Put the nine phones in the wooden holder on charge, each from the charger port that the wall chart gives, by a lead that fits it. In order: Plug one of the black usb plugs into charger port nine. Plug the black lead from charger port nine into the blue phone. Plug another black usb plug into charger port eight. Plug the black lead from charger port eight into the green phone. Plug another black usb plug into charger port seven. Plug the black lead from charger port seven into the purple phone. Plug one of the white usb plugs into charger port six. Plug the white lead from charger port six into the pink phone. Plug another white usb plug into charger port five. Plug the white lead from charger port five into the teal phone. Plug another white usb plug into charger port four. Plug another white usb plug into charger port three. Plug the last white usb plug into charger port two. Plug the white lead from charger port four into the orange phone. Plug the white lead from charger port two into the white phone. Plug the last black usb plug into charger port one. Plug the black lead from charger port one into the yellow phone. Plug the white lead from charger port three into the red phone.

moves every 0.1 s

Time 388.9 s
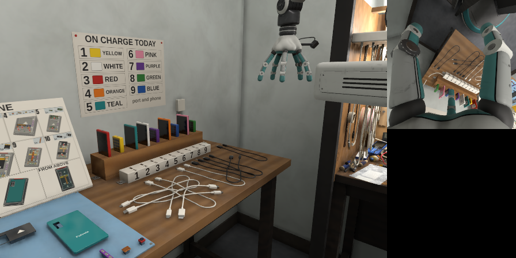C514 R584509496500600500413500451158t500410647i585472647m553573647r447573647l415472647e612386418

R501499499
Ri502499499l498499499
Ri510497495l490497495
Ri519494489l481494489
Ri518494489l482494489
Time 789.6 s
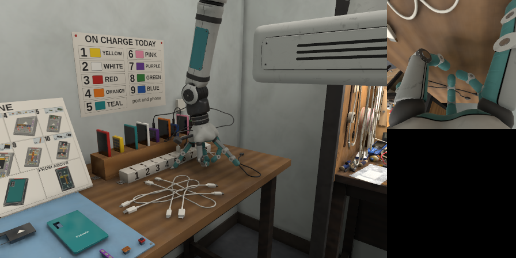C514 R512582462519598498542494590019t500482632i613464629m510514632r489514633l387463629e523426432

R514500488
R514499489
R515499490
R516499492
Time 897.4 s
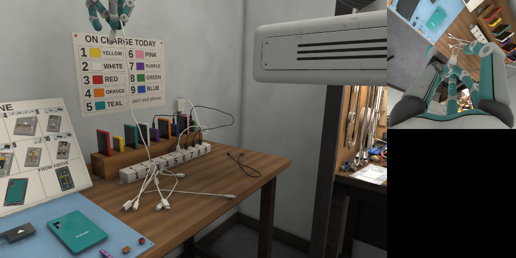C514 R455474403499600500579501561000t500502640i548484647m505509646r495511647l490499647e545375375

R540496510
R536498509
R532499508
R526500507
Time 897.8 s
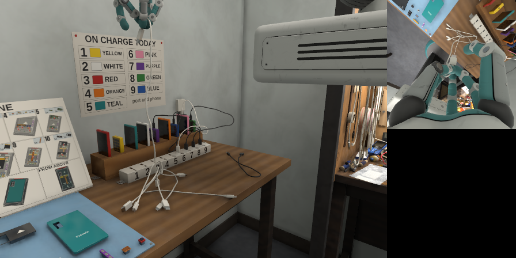C514 R469474406499600500579501561000t500502640i548484647m505509646r495511648l490499647e557372373

R521500506
R516500504
R511500503
R507500502
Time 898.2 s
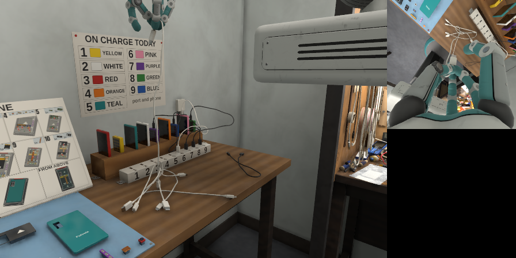C514 R475474408500600500579500561000t500502640i548484647m505509646r495511647l490499647e561371372

hold
hold
hold
hold
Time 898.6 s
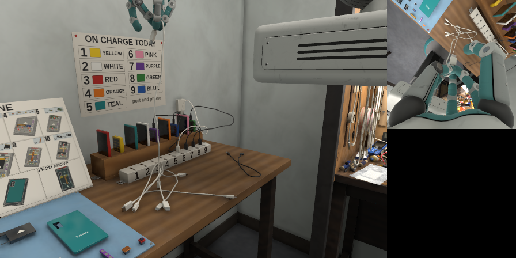C514 R475474408500600500579500561000t500502640i548484647m505509646r496511647l490499647e562371372

hold
hold
hold
hold
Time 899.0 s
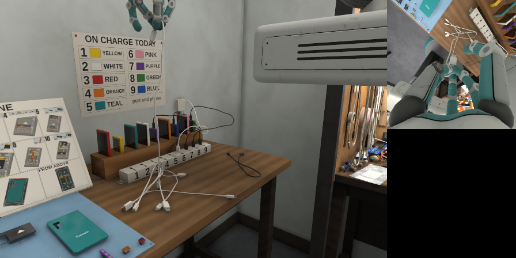C514 R475474408500600500579500561000t500502640i548484647m505509646r496511647l490499647e562371372

hold
hold
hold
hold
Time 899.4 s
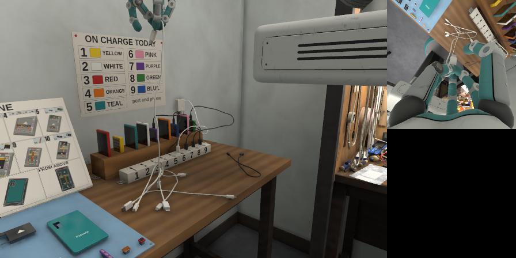C514 R475474408500600500579500561000t500502640i548484647m505509646r496511647l490499647e562371372

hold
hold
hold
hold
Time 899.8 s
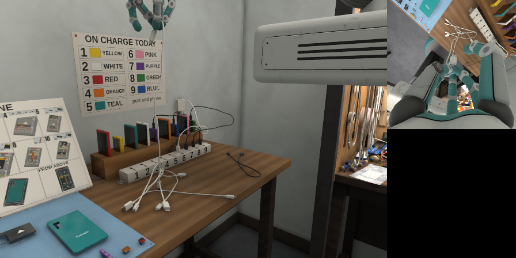C514 R475474408500600500579500561000t500502639i548484647m505509646r496511647l490499647e562371372

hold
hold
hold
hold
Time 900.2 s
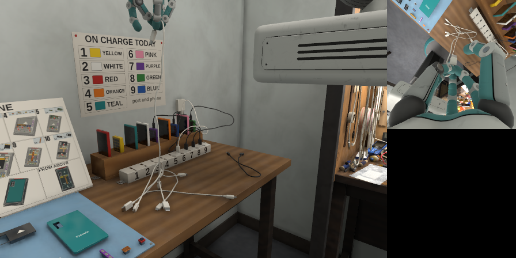C514 R475474408500600500579500561000t500502640i548484647m505509646r496511647l490499647e562371372

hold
Rl514502492
hold
hold
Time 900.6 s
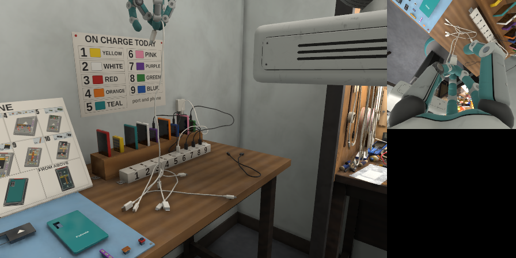C514 R475474408500600500579500561000t500502640i548484647m505509646r496511647l490499647e562371372

hold
hold
hold
hold
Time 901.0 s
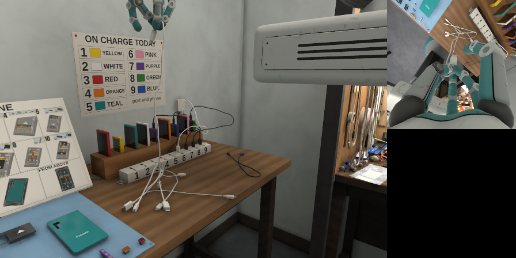C514 R475474408500600500579500561001t500503640i548484647m505509646r496511648l490499647e562371372

hold
hold
hold
hold
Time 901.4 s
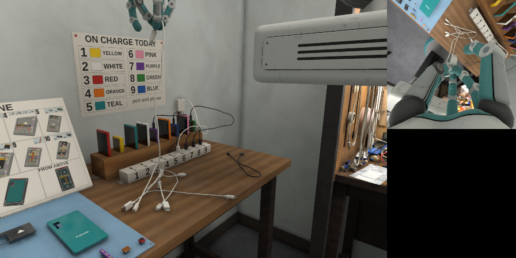C514 R475474408500600500579500561000t500502640i548484647m505509646r496511647l490499647e562371372

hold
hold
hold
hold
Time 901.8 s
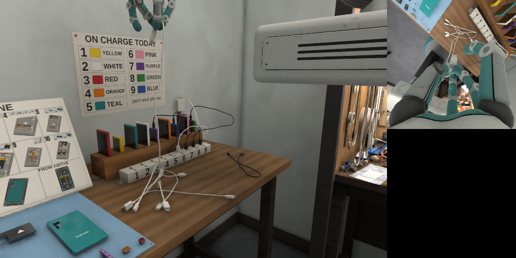C514 R475474408500600500579500561001t500502640i548484647m506509646r496512647l490499647e562371372

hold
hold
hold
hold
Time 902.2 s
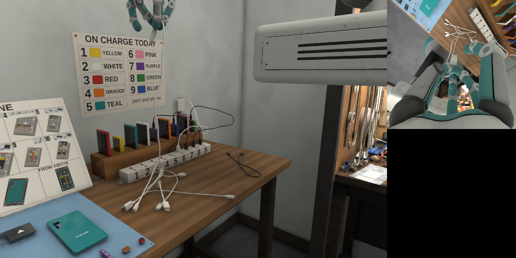C514 R475474408500600500579500561000t500502640i548484647m506509646r496511647l490499647e562371372

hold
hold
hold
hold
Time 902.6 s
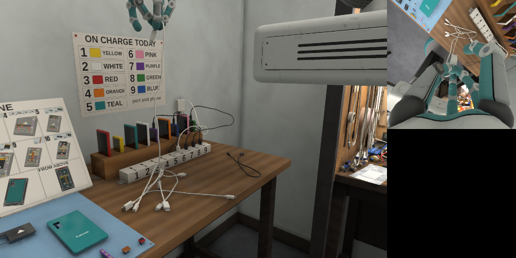C514 R475474408500600500579500561000t500502640i548484647m506509646r496511647l490499647e562371372

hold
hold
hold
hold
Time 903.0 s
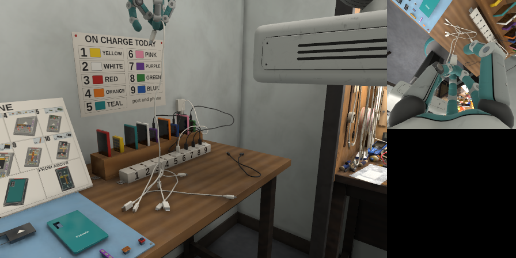C514 R475474408500600500579500561001t500503640i548484647m506509646r496512647l490499647e562371372

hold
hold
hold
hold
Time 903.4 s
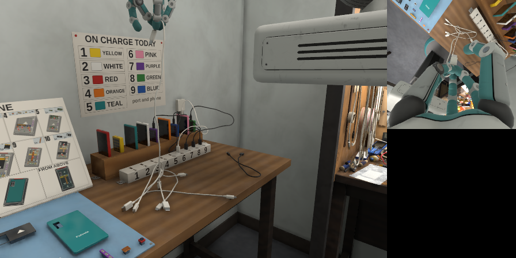C514 R475474408500600500579500561000t500502640i548484647m506509646r496511647l490499647e562371372

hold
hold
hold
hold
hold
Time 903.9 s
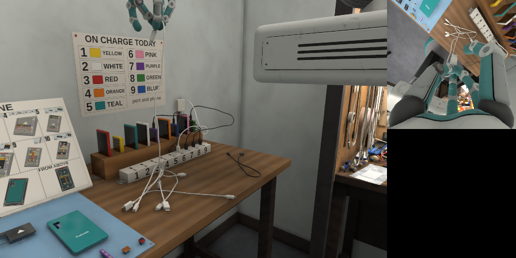C514 R475474408500600500579500561001t500503640i548484647m506509646r496512647l490499647e562371372

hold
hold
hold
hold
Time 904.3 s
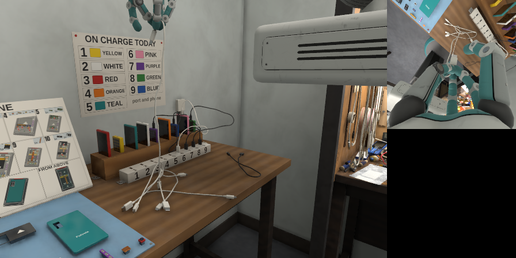C514 R475474408500600500579500561000t500502640i548484647m506509646r496511647l490499647e562371372

R506501503
R512503506
R519505510
R524507512
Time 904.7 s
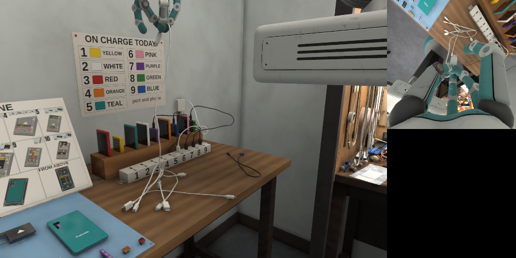C514 R479476410500600500579500561001t500502640i548484647m506509646r496512647l490499647e564371371

R528510513
R529512513
R529515513
R529517512
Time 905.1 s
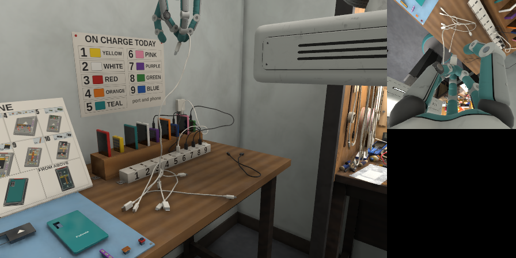C514 R491481415500600500579500561001t500503640i548484647m506509646r496512647l490499647e568370370

R529518511
R528520511
R527522510
R525523510
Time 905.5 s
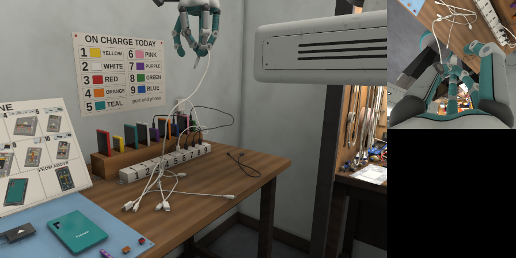C514 R502490420499600500579501561000t500502640i548484647m505509646r496511647l490499647e570370370

R523525510
R521526509
R519525508
R516523507
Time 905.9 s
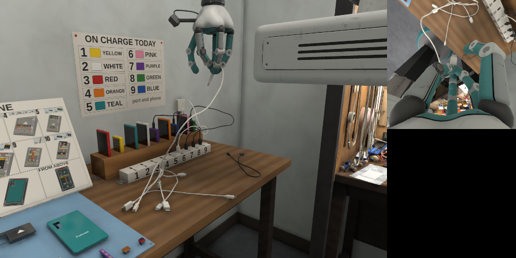C514 R511501423500600500579500561001t500503640i548484647m505509646r496512647l490499647e567370373

R514520507
R512517506
R510514505
R508511503
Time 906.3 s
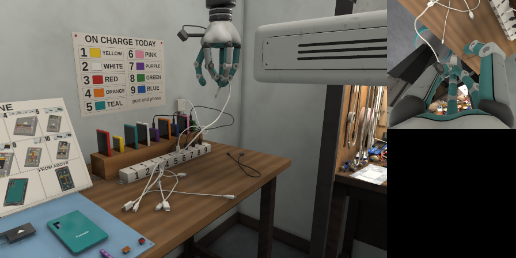C514 R516509426500600500579500561000t500502640i548484647m505509646r496511647l490499647e564371377

R506506502
hold
hold
hold
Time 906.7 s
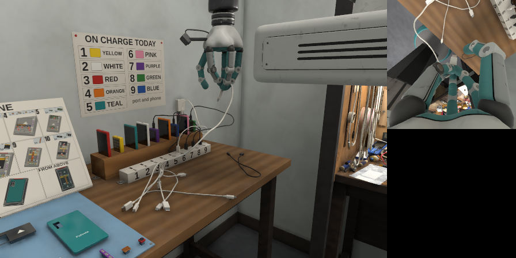C514 R517511426500600500579500561001t500502640i548484647m505509646r496512648l490499647e563371378

R501500500
hold
hold
R501499500
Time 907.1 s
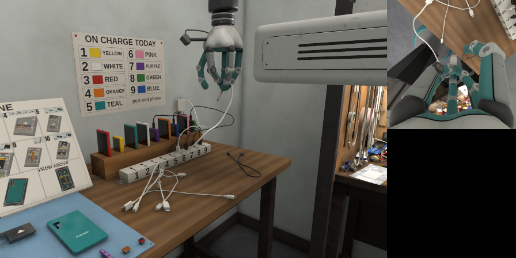C514 R517511426500600500579500561001t500503640i548484647m505509646r496512648l490499647e563371378

hold
hold
hold
hold
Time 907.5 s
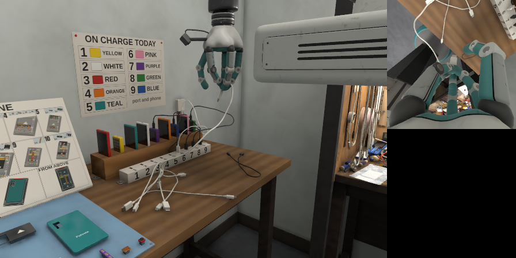C514 R517511426500600500579500561000t500502640i548484647m505509646r496511647l490499647e563371378

hold
hold
hold
R509501509
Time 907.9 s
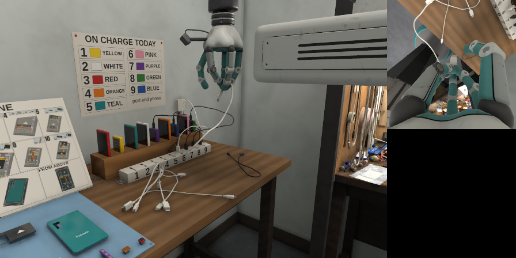C514 R517511426500600500579500561001t500503640i548484647m505509646r496512647l490499647e563371378

R518503519
R526506528
R530509533
R530509533
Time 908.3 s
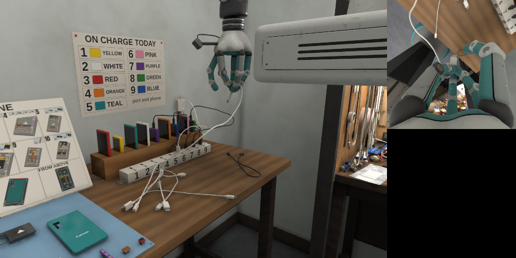C514 R526514437499600500579501561000t500502640i548484647m505509646r496511647l490499647e563372383

R529509531
R526507527
R522506522
R519505517
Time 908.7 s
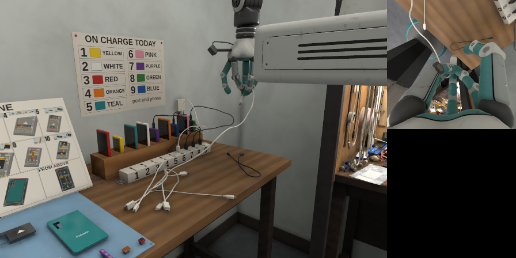C514 R537517448499600500579501561001t500502640i548484647m505509646r496512647l490499647e563374391

R517504514
R515503512
R513503511
R512503510
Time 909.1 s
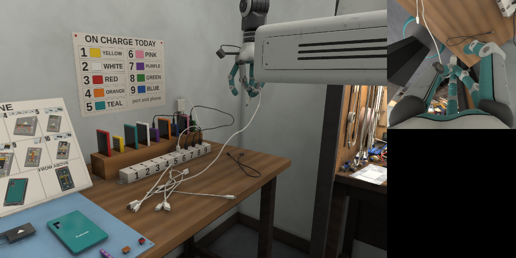C514 R544519454499600500579500561001t500503640i548484647m505509646r496512647l490499647e564375395

R511503508
R508501505
hold
hold
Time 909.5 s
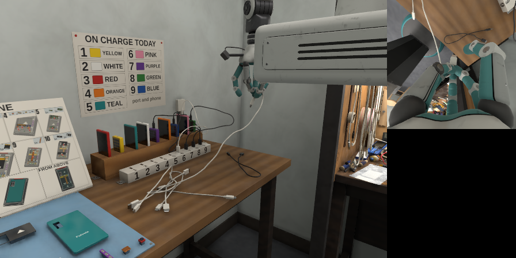C514 R547520457500600500579500561000t500502640i548484647m505509646r496511647l490499647e564376397

hold
hold
hold
hold
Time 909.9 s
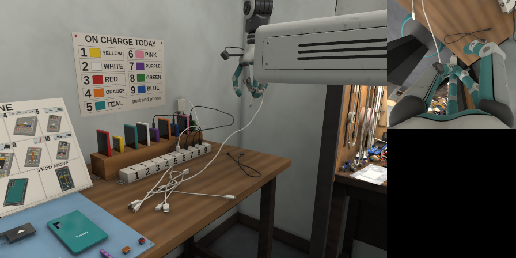C514 R547520456500600500579500561001t500503640i548484647m505509646r496512647l490499647e564376397

hold
hold
R500500499
hold
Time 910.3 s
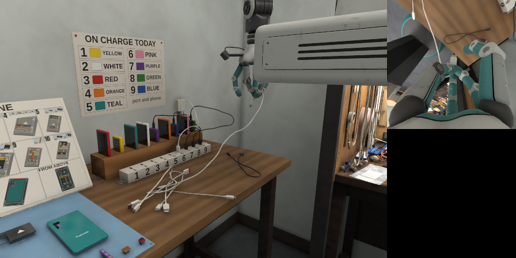C514 R547520456500600500579500561000t500502640i548484647m505509646r496511647l490499647e564376397

hold
R500499499
hold
hold
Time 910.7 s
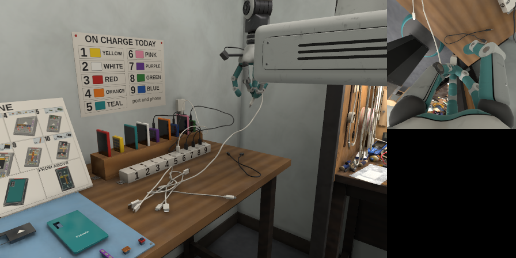C514 R546520456500600500579500561001t500502640i548484647m505509646r496511647l490499647e564376397

R492497496
R481494491
R469490486
R460488482
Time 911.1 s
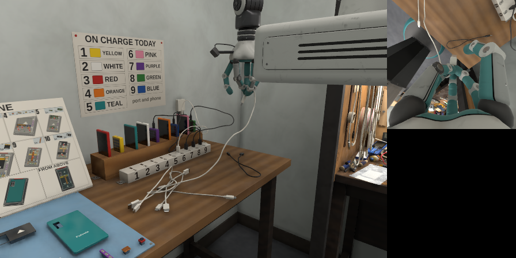C514 R539518453500600500579500561001t500503640i548484647m505509646r496512647l490499647e562375394

R451485480
R447483479
R445481478
R445480478
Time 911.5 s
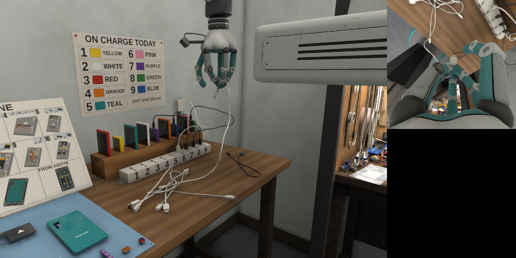C514 R513510443500600501579499561000t500502640i548484647m505509646r496511647l490499647e558374388

R445480479
R445480480
R445480480
R445481481
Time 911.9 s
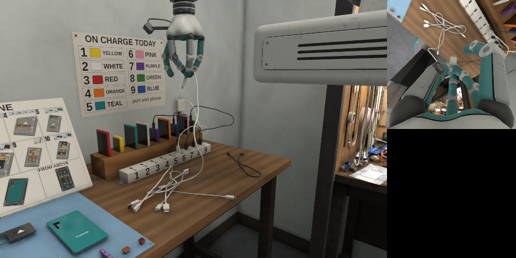C514 R489502435500600501579499561001t500503640i548484647m505509646r496512648l490499647e552375385

R443483484
R442486487
R446489490
R451491493
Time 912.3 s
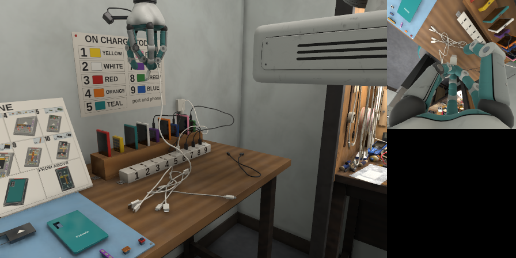C514 R464496430501600500579499561000t500502640i548484647m505509646r496511647l490499647e541379386

R458492495
R464493495
R470494496
R477494497
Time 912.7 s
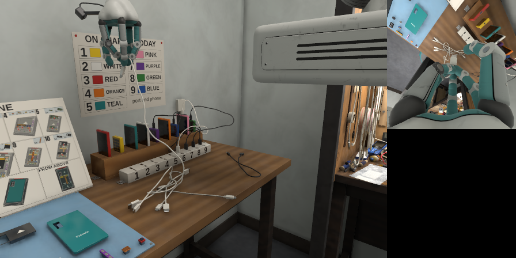C514 R449494428500600500579500561001t500502640i548484647m505509646r496512648l490499647e531384388

R487489498
R497484499
R502481500
R503482500
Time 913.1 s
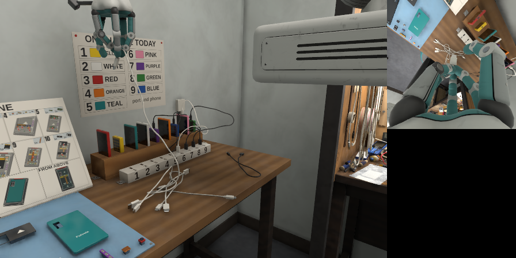C514 R447488427500600500579500561000t500502640i548484647m505509646r496512647l490499647e531384387

R502483501
R501484501
R501484500
R502484500
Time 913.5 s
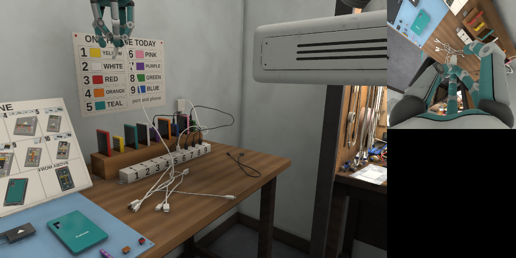C514 R446481428500600500579500561000t500502640i548484647m505509646r496511647l490499647e533382386

R502486500
R502488500
R502492500
hold
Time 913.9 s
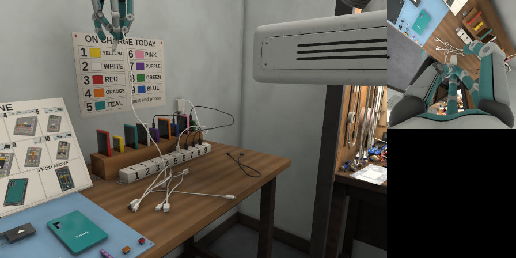C514 R447477428500600500579500561001t500503640i548484647m505509646r496512648l490499647e534381386

hold
hold
hold
hold
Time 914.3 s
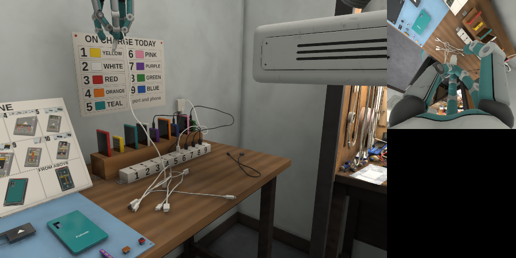C514 R447477428500600500579500561000t500502640i548484647m505509646r496511647l490499647e534382386

hold
hold
hold
R502499501
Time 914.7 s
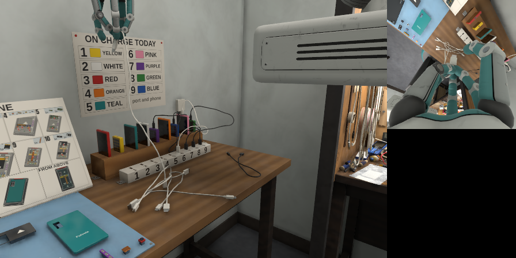C514 R447477428500600500579500561001t500502640i548484647m505509646r496512647l490499647e534382386

hold
hold
R502498500
hold
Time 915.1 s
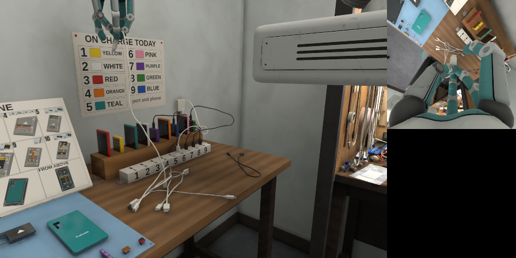C514 R447477428500600500579500561001t500503640i548484647m505509646r496512647l490499647e534382386

hold
hold
R497503496
R491508492
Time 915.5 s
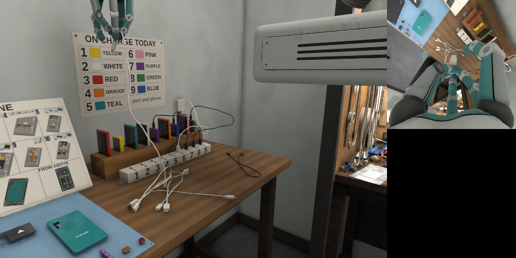C514 R445478427500600500579500561000t500502640i548484647m505509646r496511647l490499647e534382386

R484513487
R479517483
R474520480
R472522478
